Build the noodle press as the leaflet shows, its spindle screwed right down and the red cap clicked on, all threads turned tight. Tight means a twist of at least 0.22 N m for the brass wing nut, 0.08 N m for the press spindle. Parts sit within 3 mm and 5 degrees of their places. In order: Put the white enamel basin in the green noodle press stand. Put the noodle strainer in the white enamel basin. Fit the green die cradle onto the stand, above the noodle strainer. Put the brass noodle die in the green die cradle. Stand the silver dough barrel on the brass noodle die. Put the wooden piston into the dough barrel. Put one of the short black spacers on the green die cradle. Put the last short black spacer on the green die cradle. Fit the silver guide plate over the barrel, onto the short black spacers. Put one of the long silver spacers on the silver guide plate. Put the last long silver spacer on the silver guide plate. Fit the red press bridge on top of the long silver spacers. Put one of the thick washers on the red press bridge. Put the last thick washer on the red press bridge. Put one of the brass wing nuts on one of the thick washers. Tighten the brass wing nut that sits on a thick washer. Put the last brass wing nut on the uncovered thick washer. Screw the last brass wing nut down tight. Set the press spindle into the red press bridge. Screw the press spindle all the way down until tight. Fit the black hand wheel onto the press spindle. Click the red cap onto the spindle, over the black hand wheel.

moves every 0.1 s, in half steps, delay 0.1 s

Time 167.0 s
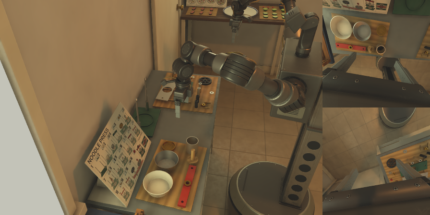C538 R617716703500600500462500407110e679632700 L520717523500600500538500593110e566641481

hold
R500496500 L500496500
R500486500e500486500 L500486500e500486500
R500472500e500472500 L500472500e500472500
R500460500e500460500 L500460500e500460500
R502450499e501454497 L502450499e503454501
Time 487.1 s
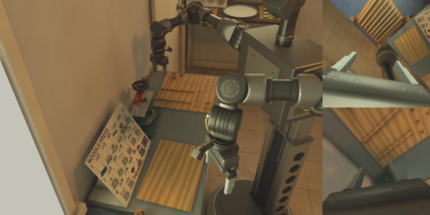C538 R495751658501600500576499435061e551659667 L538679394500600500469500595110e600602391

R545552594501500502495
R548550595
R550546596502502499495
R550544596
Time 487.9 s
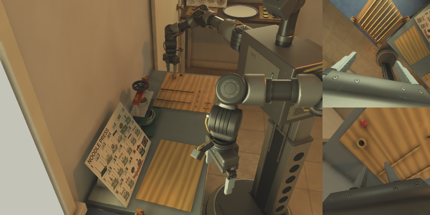C538 R514769693501600500576499435046e559664671 L538679394500600500469500595110e600603391

R557542585501500502496
R554544578e486532492
R543542561e493542492
R537542546
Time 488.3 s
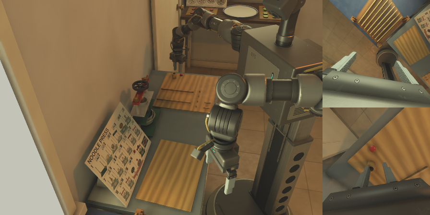C538 R526778712500600500576500435037e557669669 L538679394500600500469500595110e600603391

R530538533
R520526518
R506512504500502500500
hold
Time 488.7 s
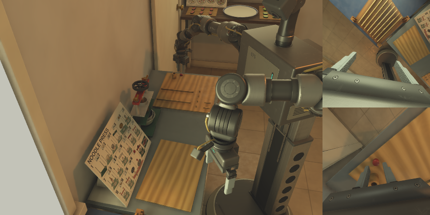C538 R530784717500600500576500435037e557675668 L538679394500600500469500595110e600603391

hold
hold
hold
hold
R499514503
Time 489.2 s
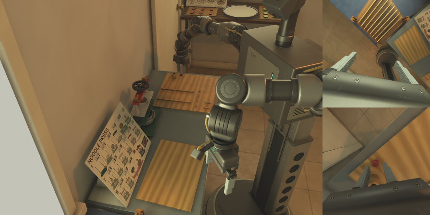C538 R531785717500600500575500434037e556676668 L538679394500600500469500595110e600603391

R499526503
R498532501
R500528500
R500518500
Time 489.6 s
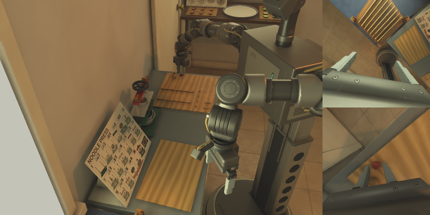C538 R530789717500600500575500434037e555683666 L538679394500600500469500595110e600603391

R503508501
hold
hold
hold
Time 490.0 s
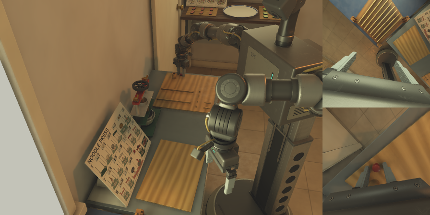C538 R530791717500600500575500434037e556684666 L538679394500600500469500595110e600603391

R500500500500500500463
hold
hold
hold
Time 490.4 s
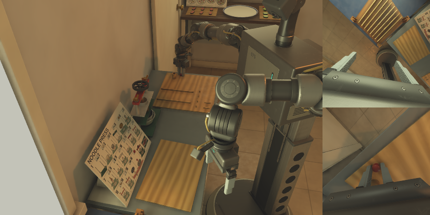C538 R530791717500600500575500434022e556684666 L538679394500600500469500595110e600603391

hold
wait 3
R500494500
R499486498
R494470496
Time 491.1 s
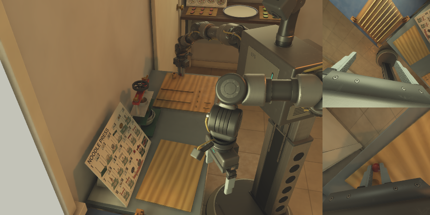C538 R530790717500600500575500434021e556682666 L538679394500600500469500595110e600603391

R492456490
R484440476
R478432459
R467432438
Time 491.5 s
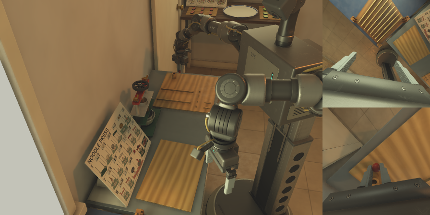C538 R527779713499600500575501434021e558670670 L538679394500600500469500595110e600603391

R461434423
R456442410
R453450402
R453456396
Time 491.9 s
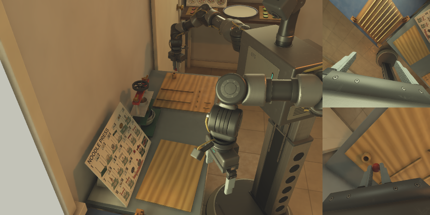C538 R519768696500600500575500434021e564662673 L538679394500600500469500595110e600603391

R455458395
R456456393
R458454392
R461454393
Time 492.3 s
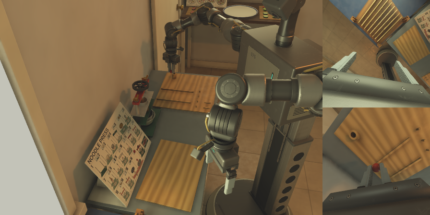C538 R510759675500600500575500434021e564661673 L538679394500600500469500595110e600603391

R461454393
R461452395
R461450395
R462448397
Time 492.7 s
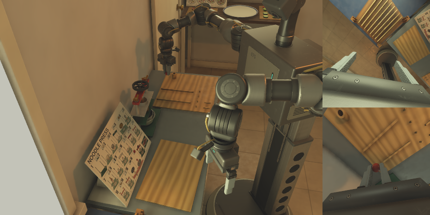C538 R503750657500600500575500434021e559661671 L538679394500600500469500595110e600603391

R462448397
R463452405e439488470
R466456412e439470466 Le500498500
R463452416e439456459
